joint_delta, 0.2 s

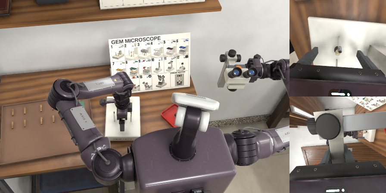R joints 40 80 -35 80 -63 79 120, 483 -348 346, 15 99 0, 0 0 -100, 30. L joints 102 28 -121 98 -63 7 -120, 480 124 74, 0 0 -100, 99 -15 0, 110. Torso joints 829. Base. Camera -357 224 1404, 58 -14 -81, -17 -98 4

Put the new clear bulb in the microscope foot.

R490499517502493498500470 L526512513519479516505500 B500500500
